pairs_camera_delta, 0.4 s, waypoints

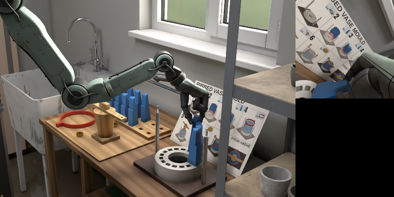R 186 80 1484, 10 99 2, 91 -10 40, 10, tips 20 36 148, 21 75 150, 8 54 76, -14 52 67. Camera 814, 0 -94 -35

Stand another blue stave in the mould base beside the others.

position x=+0 y=+8 z=+3 grip=-10 thumb thumb_x=+2 thumb_y=+19 thumb_z=-6 index index_x=+3 index_y=-18 index_z=-6 middle middle_x=+0 middle_y=-1 middle_z=+1 ring ring_x=+0 ring_y=-1 ring_z=+0
